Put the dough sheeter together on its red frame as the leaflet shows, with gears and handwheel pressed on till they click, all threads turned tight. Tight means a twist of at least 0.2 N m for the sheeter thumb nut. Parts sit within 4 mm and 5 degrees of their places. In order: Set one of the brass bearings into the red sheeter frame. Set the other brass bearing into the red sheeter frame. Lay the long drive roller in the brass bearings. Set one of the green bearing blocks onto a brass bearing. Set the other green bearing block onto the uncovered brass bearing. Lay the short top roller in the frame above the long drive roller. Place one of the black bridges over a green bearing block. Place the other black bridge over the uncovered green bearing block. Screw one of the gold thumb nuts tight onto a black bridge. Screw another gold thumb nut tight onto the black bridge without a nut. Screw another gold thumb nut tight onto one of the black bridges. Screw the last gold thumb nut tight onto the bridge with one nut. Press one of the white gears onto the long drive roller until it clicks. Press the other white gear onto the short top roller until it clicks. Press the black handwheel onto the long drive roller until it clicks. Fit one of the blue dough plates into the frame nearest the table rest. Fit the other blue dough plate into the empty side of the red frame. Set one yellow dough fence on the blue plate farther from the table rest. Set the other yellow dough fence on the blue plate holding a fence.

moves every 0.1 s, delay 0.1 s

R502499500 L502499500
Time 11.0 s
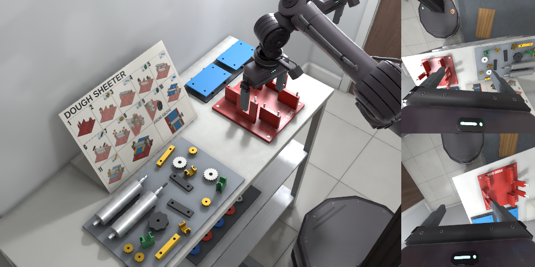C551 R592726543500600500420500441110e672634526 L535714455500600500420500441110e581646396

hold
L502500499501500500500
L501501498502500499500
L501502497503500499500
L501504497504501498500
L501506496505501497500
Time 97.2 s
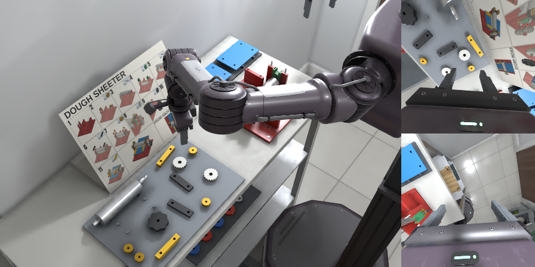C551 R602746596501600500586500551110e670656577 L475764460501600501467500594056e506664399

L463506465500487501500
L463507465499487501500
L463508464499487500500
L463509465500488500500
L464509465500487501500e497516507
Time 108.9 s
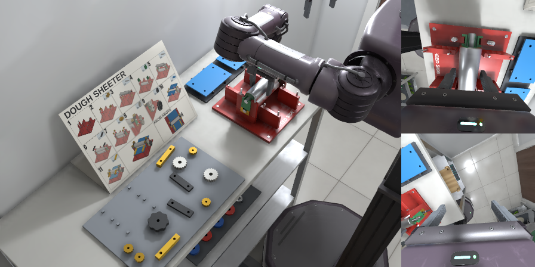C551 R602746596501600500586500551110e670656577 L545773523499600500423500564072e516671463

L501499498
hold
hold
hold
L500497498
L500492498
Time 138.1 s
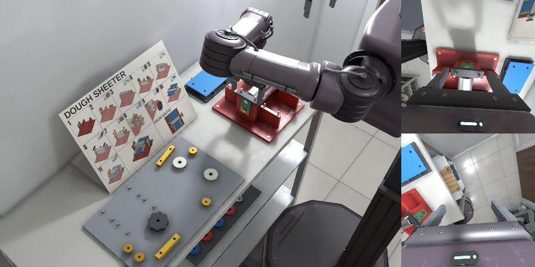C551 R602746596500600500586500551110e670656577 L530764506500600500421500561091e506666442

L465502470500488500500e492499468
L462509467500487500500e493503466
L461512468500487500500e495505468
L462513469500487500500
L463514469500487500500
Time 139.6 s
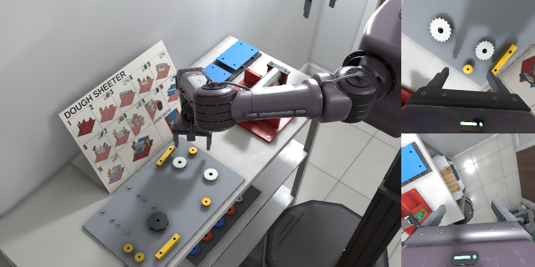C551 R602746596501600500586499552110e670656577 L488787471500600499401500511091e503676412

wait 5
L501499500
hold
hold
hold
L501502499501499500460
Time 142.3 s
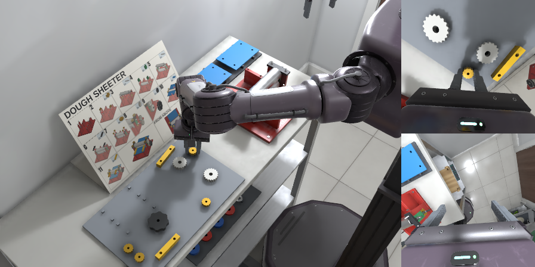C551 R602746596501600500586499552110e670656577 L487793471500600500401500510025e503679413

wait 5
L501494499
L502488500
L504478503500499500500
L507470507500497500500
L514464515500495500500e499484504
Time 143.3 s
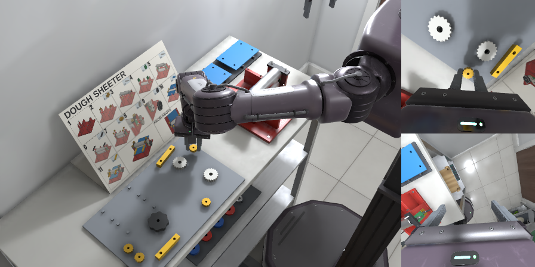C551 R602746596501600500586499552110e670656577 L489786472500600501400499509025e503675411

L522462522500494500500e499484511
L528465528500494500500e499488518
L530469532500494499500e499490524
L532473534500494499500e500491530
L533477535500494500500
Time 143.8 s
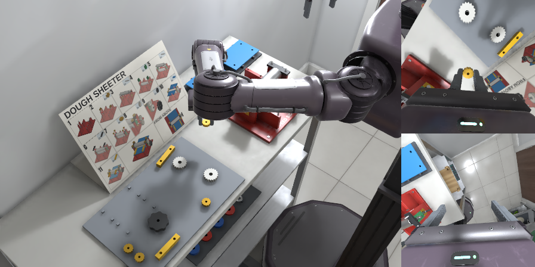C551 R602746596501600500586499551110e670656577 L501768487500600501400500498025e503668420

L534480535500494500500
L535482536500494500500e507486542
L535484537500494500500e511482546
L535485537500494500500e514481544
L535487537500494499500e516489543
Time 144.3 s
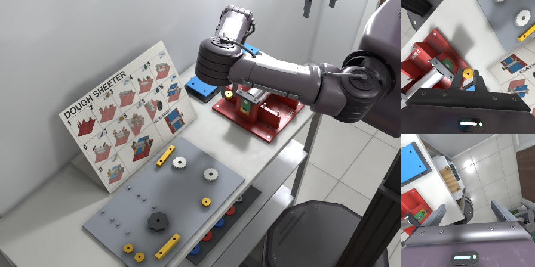C551 R602746596501600500586499552110e670656577 L520758508499600500401499486025e507661442

L535489537500494500500e518496542
L536491537501494500500e521499542
L535492537501494500500e526493542
L535494538501494500500e530494542
L536497537501494500500e531502540
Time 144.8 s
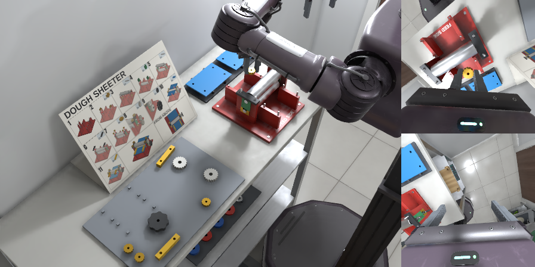C551 R602746596501600500586499552110e670656577 L539753529499600500403500475025e520657465

L535501535500495500500
L531504533500495500500
L523509524501496500500
L515513514501497500500
L506511505
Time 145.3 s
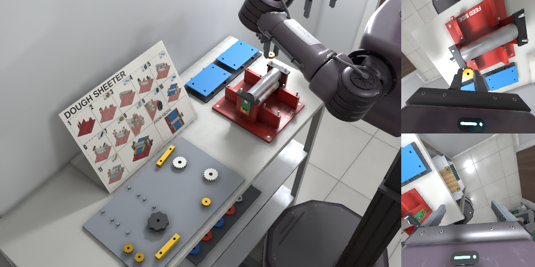C551 R602746596500600500586500551110e670656577 L555756547499600500406499466025e534663480

L502507500
hold
L500500498
hold
hold
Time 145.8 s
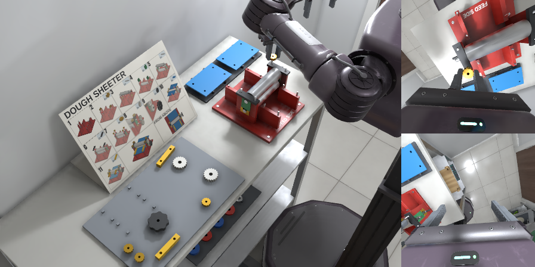C551 R602746596501600500586500552110e670656577 L556759548499600500406500465025e535664481

hold
hold
hold
L499499497
hold
hold
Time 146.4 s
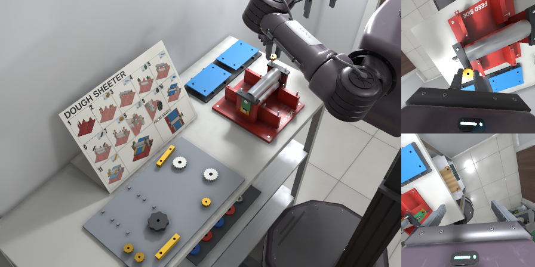C551 R602746596501600500586500551110e670656577 L556759548499600500406499465025e534664481

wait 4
L501502498500500499500
L502504499
L501504499
L501503499
L500502498
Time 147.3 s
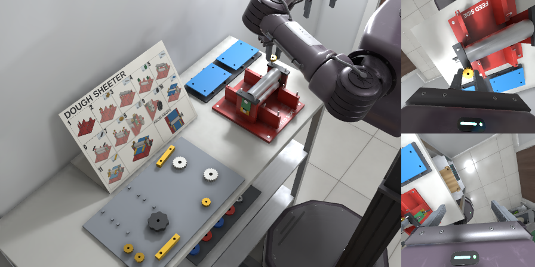C551 R602746596501600500586500552110e670656577 L557761548500600500406500465025e535666481

L500502498
hold
hold
hold
L500501498
L500504498
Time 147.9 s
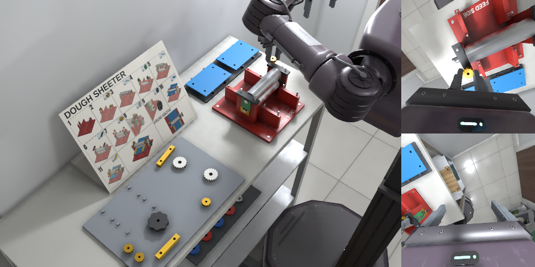C551 R602746596501600500586500552110e670656577 L557762548500600500406500465025e535666481

L500504498
L501503498
L501502498
L501501498500504500500
L501501498500522500500e507494504
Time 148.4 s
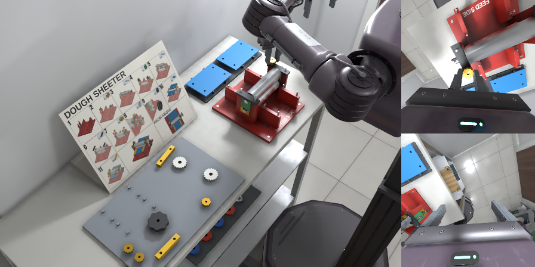C551 R602746596501600500586500552110e670656577 L556763548500600500406500466025e535667481

L501501498500541500500
L501501498500549500500
L501501498500551500500
L501501498500552500500
L501501498500552500500e505499503
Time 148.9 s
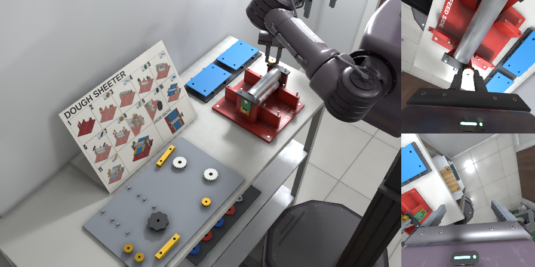C551 R602746596501600500586500552110e670656577 L556763548500600500409500542025e538660482

L501501498500552500500e502504502
L501501498500552500500e502503502
L501501498500552500500e502503502
L501501498500552500500e502503502
L501501498500552500500e503502502
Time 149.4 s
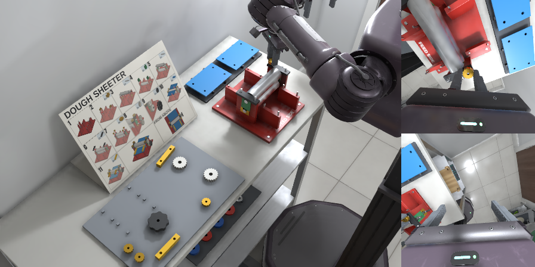C551 R602746596501600500586500552110e670656577 L557763548500600500484500599025e538661482

L501501498500552500500e503501502
L501501498500552500500e502503502
L500500498500552500500e502503502
L500500498500551500500e502503502
L500500498500551500500
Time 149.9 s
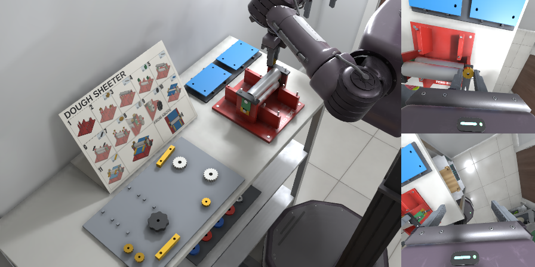C551 R602746596501600500586500552110e670656577 L556764548500600500573500568025e538661482

L500500498500551500500e503500502
L501500498500552500500e501503501
L501500498500552500500e502503502
L501500498500551500500e502500501
L501500498500551500500e502503502
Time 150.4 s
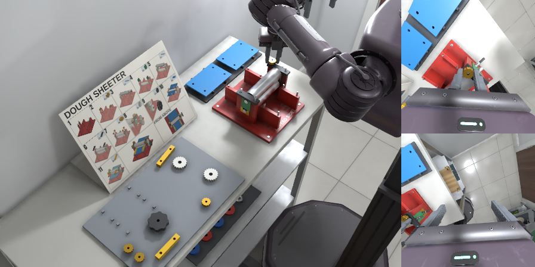C551 R602746596501600500586500551110e670656577 L556764548500600500598500479025e538660482

L501500498500551500500e501503501
L501500498500551500500e503501502
L501500498500552500500e503501502
L501500498500552500500e501502501
L501500498500551500500
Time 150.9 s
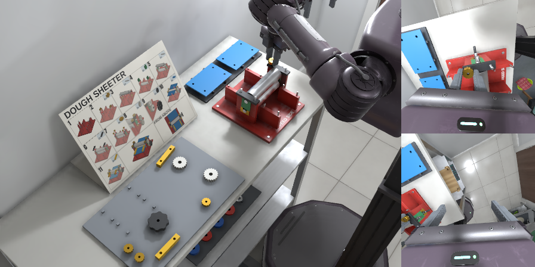C551 R602746596501600500586500552110e670656577 L556764548500600500537500407025e538660482

L501500498500551500500
L501500498500548500500
L501500498500530500500
hold
hold
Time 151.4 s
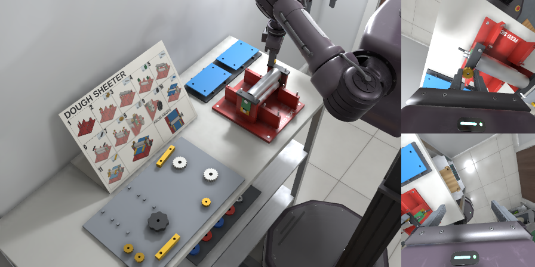C551 R602746596501600500586500552110e670656577 L556764548500600500464500407025e542655483

L501500498500500500500
hold
L501500498500500500511
hold
hold
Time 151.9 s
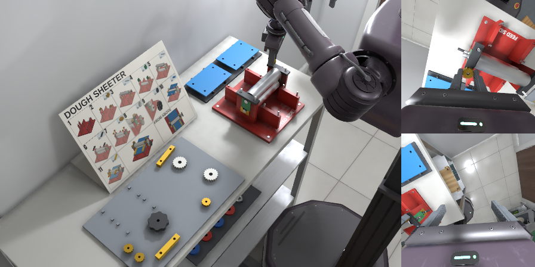C551 R602746596501600500586500552110e670656577 L556764548500600500463500407025e542654483

hold
L499499498500495500500
L499499498500477500500
L500499499500457500500
L500499499500448500500
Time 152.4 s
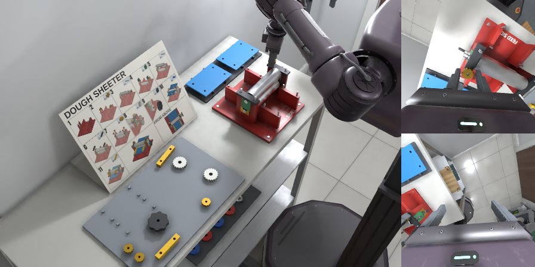C551 R602746596501600500586500551110e670656577 L557764548500600500486500401036e540657483

L500499498501447500500
L500499498501447500500
L501499498500447500500
L500499498500447500500
L500499498500447500500
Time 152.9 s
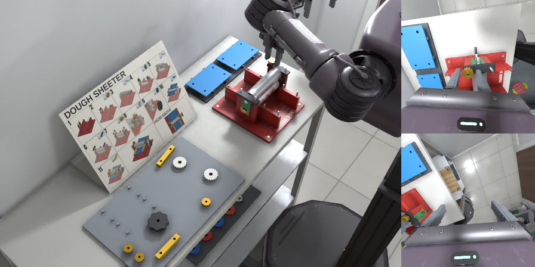C551 R602746596501600500586500552110e670656577 L557764548500600500576500436036e535666482

L500500498500447500500
L500500498500447500500e500510501
L501499498500447500500e503502502
L501498499500447500500e503499502
L501499498500447500500e503500502
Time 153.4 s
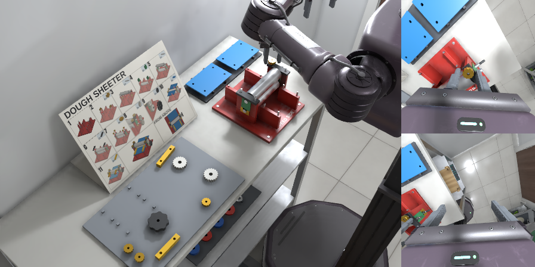C551 R602746596501600500586500552110e670656577 L557764548500600500595500530036e534670481

L500499498500447500500e502500502
L500500498500447500500e502502502
L500500498500447501500e502503502
L500500498500447501500e503500502
L500498499500447500500e503502502
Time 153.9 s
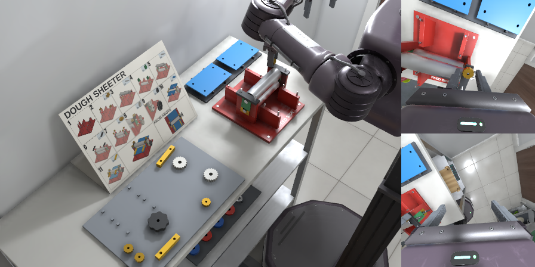C551 R602746596501600500586499551110e670656577 L557764548500600500526500597036e534670481

L500498498500447500500e503501502
L500500498500446500500e502500502
L500500498500447500500e503503502
L500499498500447500500e503500502
L500499498500447500500e501501501
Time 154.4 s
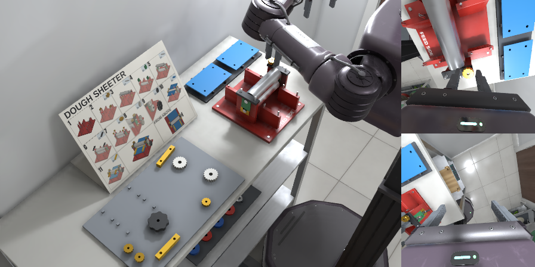C551 R602746596501600500586500551110e670656577 L557764548500600499432501574036e534670481

L501499498500447500500e501501501
L501500498500446500500e503501502
L500499499500450500500
L500499498500469500500
hold
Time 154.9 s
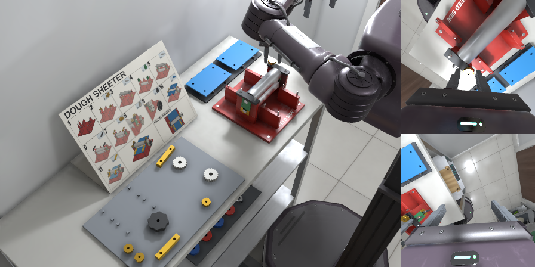C551 R602746596500600500586500552110e670656577 L557764548500600500401500488036e534672481

hold
hold
L501499498500500500464
hold
hold
hold
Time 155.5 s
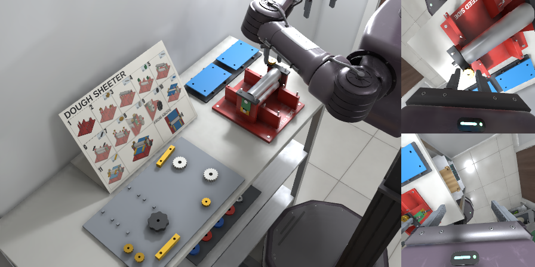C551 R602746596501600500586500552110e670656577 L557764548500600499401500484027e534672481

hold
hold
L501499499501512500500e503494502
L501499499501533500500
L501499499500548500500
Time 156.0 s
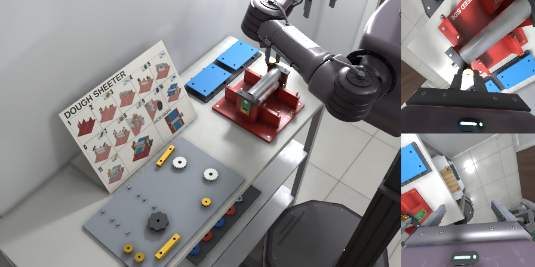C551 R602746596501600500586500552110e670655577 L556764548500600500400500507025e534669481

L501499499500553500500
L501499498500553500500e508485503
L501499498500553500500
L501499498500553500500
L501499498500552499500e507492503
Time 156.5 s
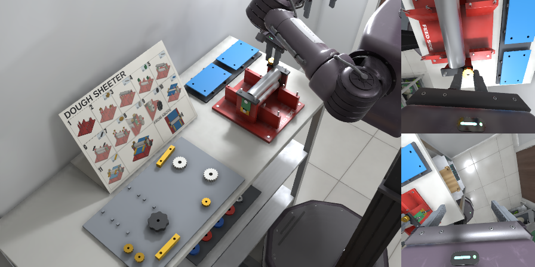C551 R602746596501600500586500552110e670656577 L556764548500600500452500588025e538661482

L501499498500552499500e503500502
L501499498500553500500e502503502
L501499498500553500500e502503502
L501499498500553500500e502503502
L501499498500553500500e503501502
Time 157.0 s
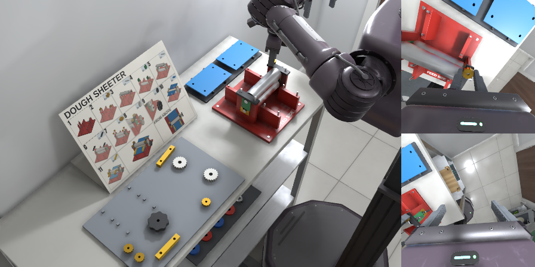C551 R602746596501600500586500552110e670656577 L556764548500600500548500588025e538661482

L501499498500553500500e502503502
L501499498500553500500e502503502
L501499498500553500500e503500502
L501499498500553500500e503500502
L501499498500553500500e502503502
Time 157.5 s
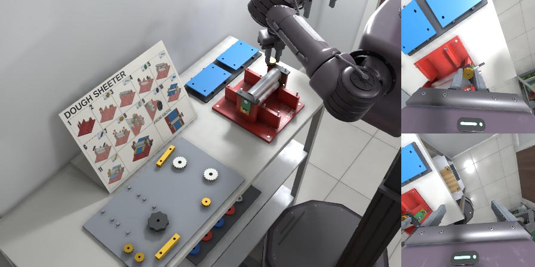C551 R602746596501600500586500552110e670656577 L556764548500600500600500507025e538660482

L501499498500553500500e502503502
L501499498500553500500e503500502
L500499498500553500500e503500502
L500499498500553500500e502503502
L500499498500553500500e503501502
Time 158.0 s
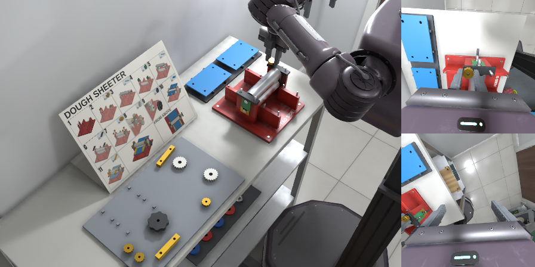C551 R602746596501600500586500551110e670656577 L557764548500600500560500420025e538660482

L500499498500553500500e505499503
L500499498500553500500
L500499498500553500500
L500499498500540500500
L500499498500519500500
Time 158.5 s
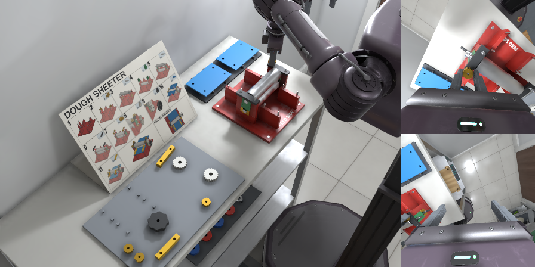C551 R602746596501600500586500551110e670656577 L557764548500600500471500404025e541655483

hold
hold
L500499498500500500511
hold
hold
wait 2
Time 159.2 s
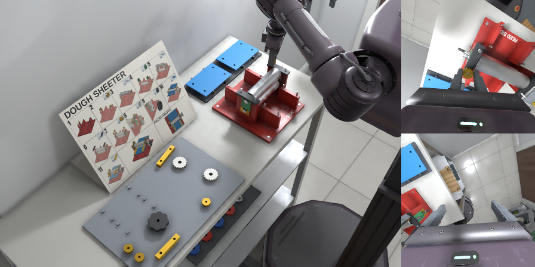C551 R602746596501600500586500552110e670656577 L557764548500600500467500406031e541655483

hold
L500500499500496500500
L500500499500478500500
L501499498500458500500
L501499498500448500500
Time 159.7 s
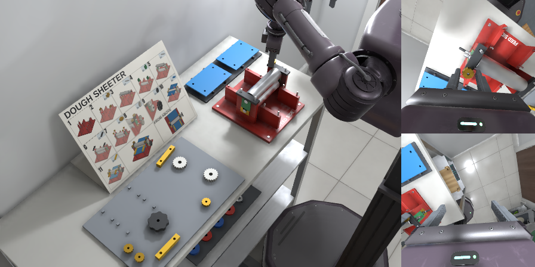C551 R602746596501600500586500552110e670656577 L557764548500600500489500401036e540658483

L500499498500447500500
L500499498500447501500
L500499498500447501500
L500499498500447500500
L500500498501447500500
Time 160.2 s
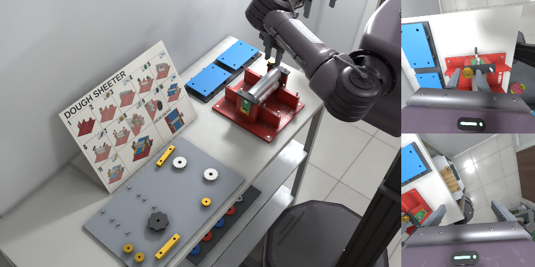C551 R602746596501600500586500552110e670656577 L556764548500600500578500438036e535666482

L500500498501447500500
L500499498500447500500e500508501
L501499498500447500500e505501503
L501499499500447500500
L501499498500448500500e503502502
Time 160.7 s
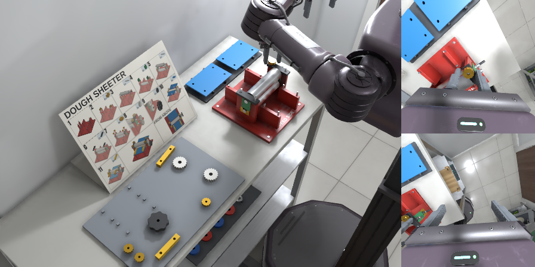C551 R602746596501600500586500552110e670656577 L557764548500600500594500533036e534671481

L500499498500447500500e505497503
L500499498500447500500e503500502
L500499498500447500500e503500502
L500499498500447500500
L500499498500447500500e503501502
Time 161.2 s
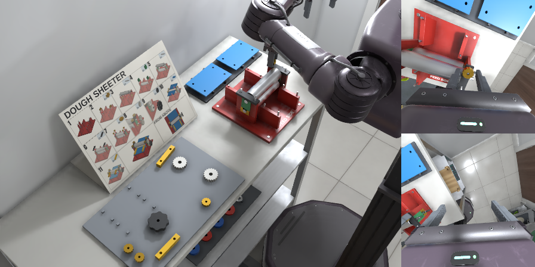C551 R602746596500600500586500552110e670656577 L557764548500600500523500597036e534671481

L500500498500446500500e503498502
L501499499500447500500e503499502
L501500498500447500500e503502502
L500498498500447500500e501501501
L500500498500447500500e503503502
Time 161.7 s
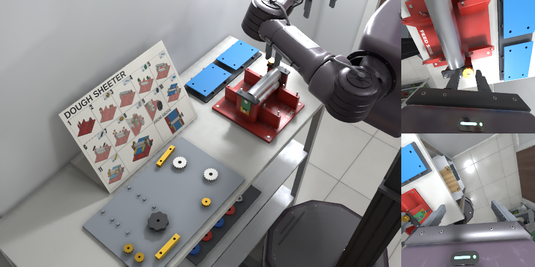C551 R602746596500600500586500552110e670656577 L557764548500600500430500571036e534670481

L500500498500447500500e503502502
L500499498500447500500e503499502
L500499498500450500500
L500499498500469500500e501504501
L500499498500489500500
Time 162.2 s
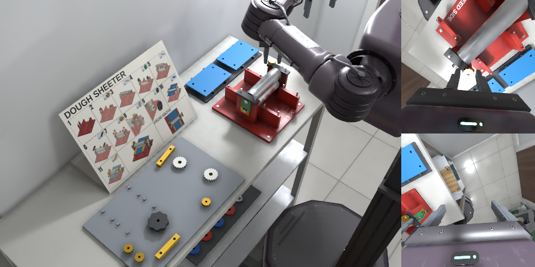C551 R602746596501600500586500552110e670656577 L557764548500600500401500485036e534671481

hold
L501499498
L501500498500501500464
hold
L500499498
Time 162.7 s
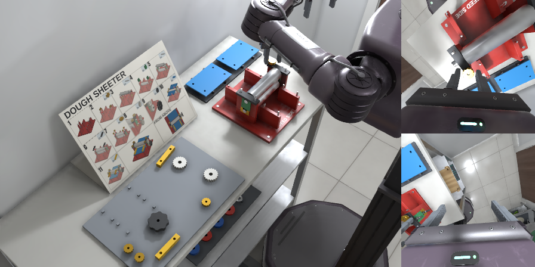C551 R602746596501600500586500552110e670656576 L557764548500600500402500482036e534671481

hold
hold
hold
L501499498500503500500
L501499498500522500500
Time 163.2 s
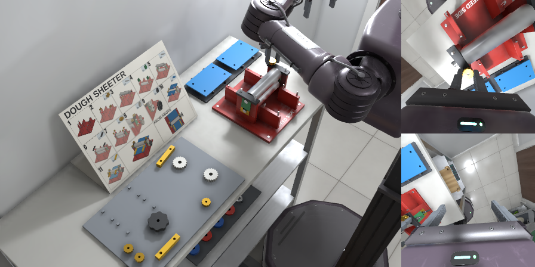C551 R602746596501600500586500552110e670656577 L556764548500600500401500483025e534671481

L501499498500543499500
L501499498500552499500e508485504
L501499498500553500500
L501499498500553500500
L501499498500553500500
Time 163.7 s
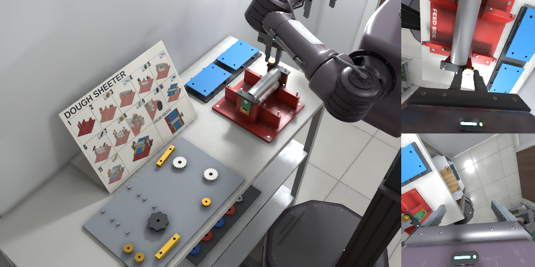C551 R602746596501600500586500552110e670656577 L556764548500600500427500568025e537663482

L501499498500553500500
L501499498500553500500e504497502
L501499498500554500500e500505501
L501499498500554500500e502503502
L501499498500553500500e503501502
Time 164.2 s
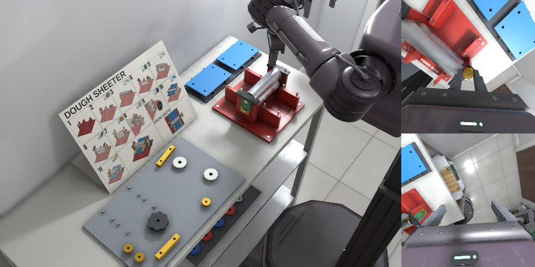C551 R602746596501600500586499552110e670656577 L556764548499600500519500598025e538661482

L501499498500553500500e502503502
L501499498500553500500e502503502
L501499498500553500500e503500502
L501499498500554500500e503500502
L501499498500554500500e502503502
